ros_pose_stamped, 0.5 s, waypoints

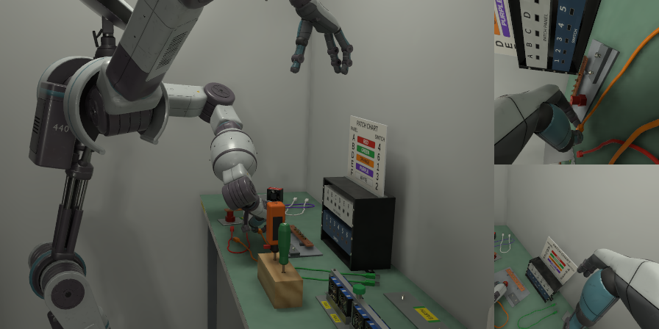R 500 -334 1457, 0 0 -100, 100 0 0, 119, tips 21 -14 152, 30 130 154, 6 130 155. L 546 1 923, 16 70 -69, -98 19 -5, 0, tips 20 -44 153, 25 -72 156, 9 -54 85. Base. Camera -346 -1419 1470, 50 85 -19, 86 -50 2
right_pose: {position: {x: 0.4998, y: -0.3337, z: 1.4570}, orientation: {x: -0.707, y: -0.707, z: 0.001, w: 0.000}}
right_gripper: {position: 0.1190}
right_thumb: {thumb_x: 0.0213, thumb_y: -0.0136, thumb_z: 0.1519}
right_index: {index_x: 0.0300, index_y: 0.1296, index_z: 0.1536}
right_middle: {middle_x: 0.0057, middle_y: 0.1303, middle_z: 0.1545}
left_pose: {position: {x: 0.5456, y: 0.0014, z: 0.9233}, orientation: {x: -0.594, y: 0.703, z: 0.233, w: 0.314}}
left_gripper: {position: 0.0000}
left_thumb: {thumb_x: 0.0197, thumb_y: -0.0443, thumb_z: 0.1528}
left_index: {index_x: 0.0250, index_y: -0.0723, index_z: 0.1556}
left_middle: {middle_x: 0.0086, middle_y: -0.0540, middle_z: 0.0849}
base: {forward: 0.0000, left: 0.0000, turn_left: 0.000}

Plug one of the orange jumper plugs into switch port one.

right_pose: {position: {x: 0.5001, y: -0.3337, z: 1.4565}, orientation: {x: -0.707, y: -0.707, z: 0.001, w: 0.000}}
left_pose: {position: {x: 0.5461, y: 0.0018, z: 0.9331}, orientation: {x: -0.594, y: 0.702, z: 0.235, w: 0.314}}
left_thumb: {thumb_x: 0.0237, thumb_y: -0.0573, thumb_z: 0.1488}
left_index: {index_x: 0.0261, index_y: -0.0575, index_z: 0.1507}
left_middle: {middle_x: 0.0087, middle_y: -0.0551, middle_z: 0.0792}
base: {forward: -0.0001, left: 0.0000, turn_left: 0.000}
